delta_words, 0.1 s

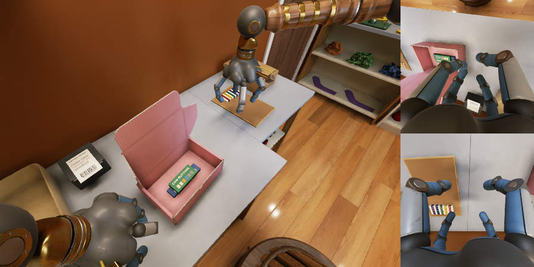R 147 490 590, 0 100 -1, -100 0 2, 105, tips 0 -62 179, 62 0 178, 0 62 179, -62 0 179. L -138 457 98, 22 94 26, 11 24 -96, 35, tips 0 42 181, 13 0 179, 0 -13 179, -49 1 183. Base. Camera 623, -1 77 64, 100 1 0

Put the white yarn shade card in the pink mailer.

R right 12 down 3 away 50 tipaway 1 cw 1 open 1t500500500i500500500m500500500r500500500 L right 0 close 1t500500500i500500499m500500500r501500499 B500500500
